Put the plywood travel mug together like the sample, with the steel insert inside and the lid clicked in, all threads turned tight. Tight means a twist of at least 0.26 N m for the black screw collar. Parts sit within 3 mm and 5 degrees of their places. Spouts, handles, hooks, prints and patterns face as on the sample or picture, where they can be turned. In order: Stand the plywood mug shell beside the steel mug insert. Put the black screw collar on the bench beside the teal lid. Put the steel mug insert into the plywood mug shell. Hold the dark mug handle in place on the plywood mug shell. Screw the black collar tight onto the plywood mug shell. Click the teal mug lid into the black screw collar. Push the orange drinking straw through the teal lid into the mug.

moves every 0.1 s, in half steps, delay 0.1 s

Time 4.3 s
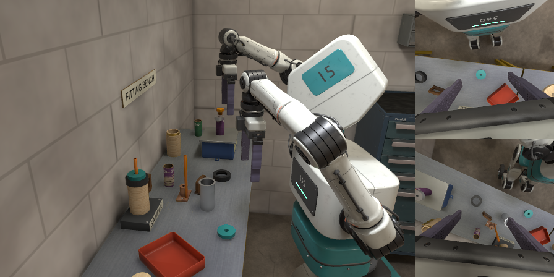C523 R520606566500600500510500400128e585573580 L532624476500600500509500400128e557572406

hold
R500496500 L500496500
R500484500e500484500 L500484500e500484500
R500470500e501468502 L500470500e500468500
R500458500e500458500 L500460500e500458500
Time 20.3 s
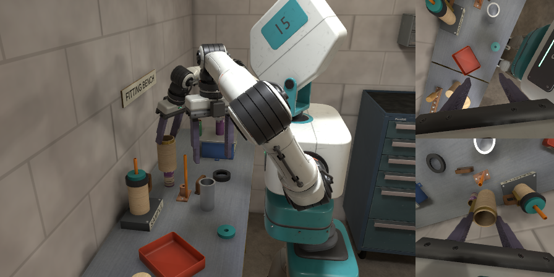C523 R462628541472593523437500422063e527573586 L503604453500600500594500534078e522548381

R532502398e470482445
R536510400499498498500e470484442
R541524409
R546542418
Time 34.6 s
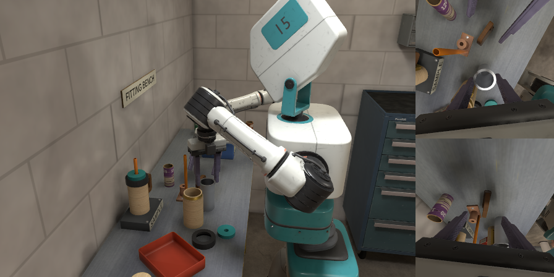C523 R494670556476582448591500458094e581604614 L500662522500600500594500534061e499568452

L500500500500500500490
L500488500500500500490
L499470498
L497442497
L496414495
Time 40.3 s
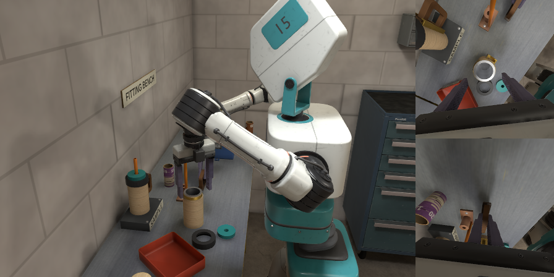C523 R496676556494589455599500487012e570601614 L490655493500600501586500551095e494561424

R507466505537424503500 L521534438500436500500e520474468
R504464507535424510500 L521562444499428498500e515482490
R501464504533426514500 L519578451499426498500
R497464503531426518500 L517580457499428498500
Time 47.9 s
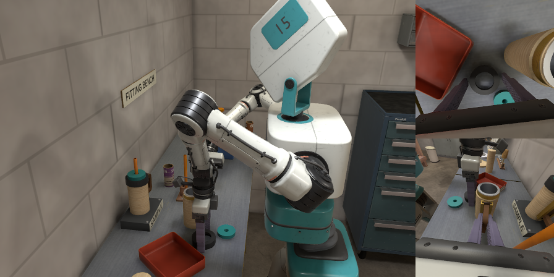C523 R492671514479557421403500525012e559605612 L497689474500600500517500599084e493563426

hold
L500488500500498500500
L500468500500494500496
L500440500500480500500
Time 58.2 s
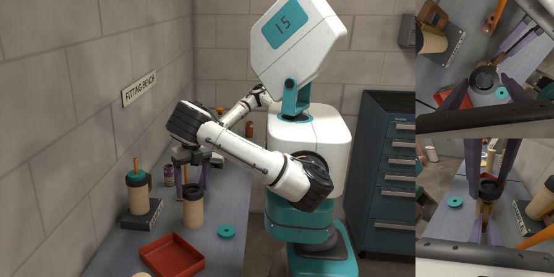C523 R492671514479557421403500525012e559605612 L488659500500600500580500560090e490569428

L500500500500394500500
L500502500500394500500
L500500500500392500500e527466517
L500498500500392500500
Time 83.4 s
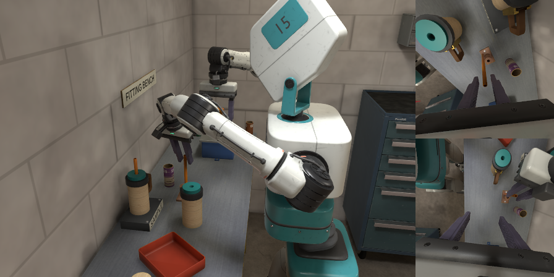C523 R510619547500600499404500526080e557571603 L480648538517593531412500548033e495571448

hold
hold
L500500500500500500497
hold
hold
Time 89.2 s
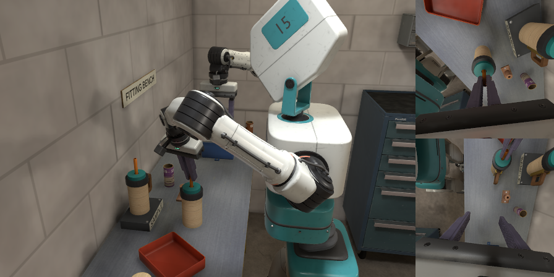C523 R511619547500600499404500526080e557571603 L487645501517593532412500548010e496559411

L498500501
L500500500
hold
hold
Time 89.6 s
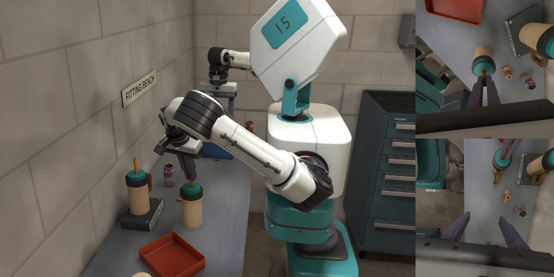C523 R510619547500600499404500526080e557571603 L487645501518593531412500548010e496559411

hold
hold
L500500500500500500540
L500500500500500500540
L500500500500500500540
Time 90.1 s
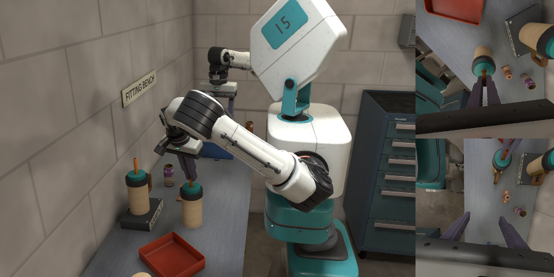C523 R510619547500600499404500526080e557571603 L487645501517593531412500548010e496559411

L500500500500500500540
L500500500500500500538
hold
hold
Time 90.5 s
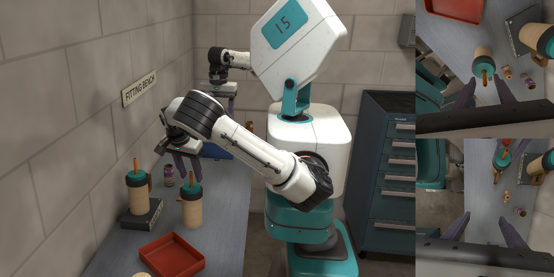C523 R510619547500600499404500526080e557571603 L487645501517593531412500548050e496559411

hold
hold
hold
L501496502
L503480500
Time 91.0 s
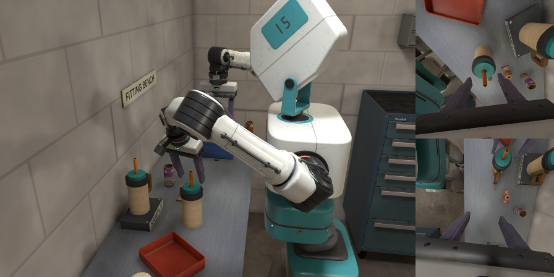C523 R510619547500600499404500526080e557571603 L487645501517593531412500548072e496559411

L509462498
L525450495
L542446494
L552448491
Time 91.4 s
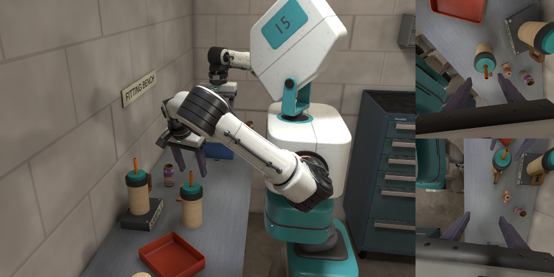C523 R510619547500600499404500526080e557571603 L490638501517593532412500548072e498556409

L543452493
L510458497
L475466505
L448484509
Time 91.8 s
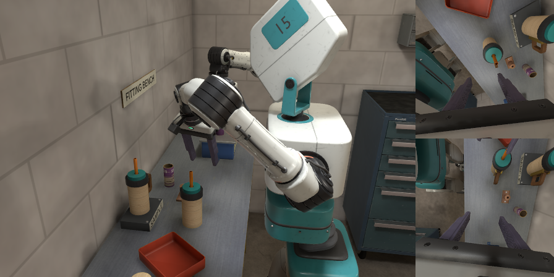C523 R511619547500600499404500526080e557571603 L497627499517593532412500548072e504550406

L444502510
L464508507
L487508503
hold
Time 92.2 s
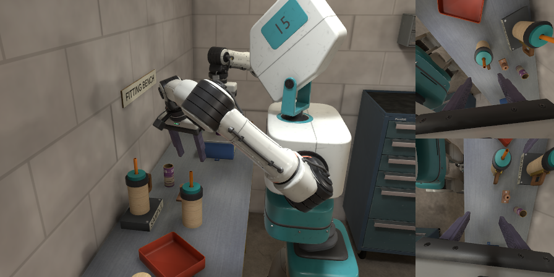C523 R510619547500600499404500526080e557571603 L487626501518593531412501548072e500553409

hold
hold
hold
hold
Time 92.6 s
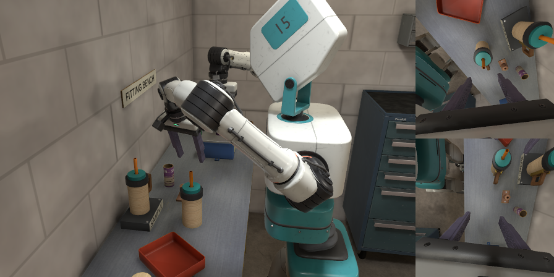C523 R510619547500600499404500526080e557571603 L487626501517593531412500548072e500553410

hold
hold
hold
hold
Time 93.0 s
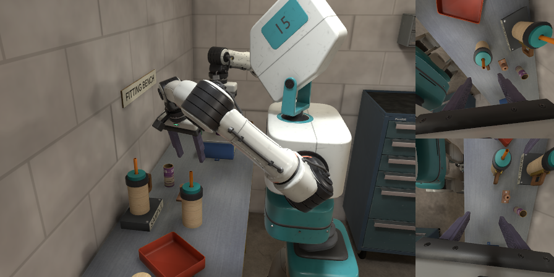C523 R510619547500600499404500526080e557571603 L487626501517593531412500548072e500553410

hold
hold
hold
hold
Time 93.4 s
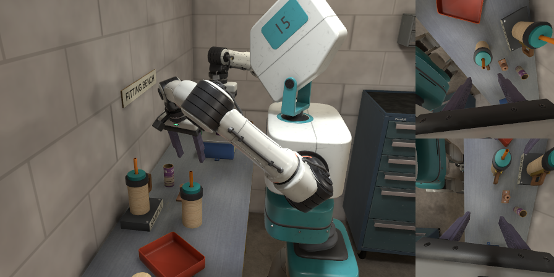C523 R510619547500600499404500526080e557571603 L487626501517593531412500548072e500553410

done
